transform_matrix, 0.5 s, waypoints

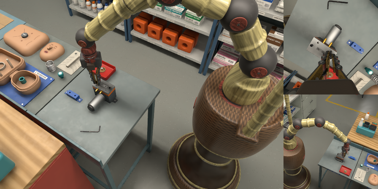R 705 126 114, 1 0 -100, 88 47 1, 8. Base. Camera 198 716 1017, 23 -54 -81, -92 -39 -1
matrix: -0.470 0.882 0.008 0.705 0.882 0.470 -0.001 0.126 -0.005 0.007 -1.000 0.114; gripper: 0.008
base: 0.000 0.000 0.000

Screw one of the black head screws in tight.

matrix: 0.447 0.894 0.005 0.710 0.894 -0.447 0.002 0.127 0.005 0.004 -1.000 0.114; gripper: 0.005
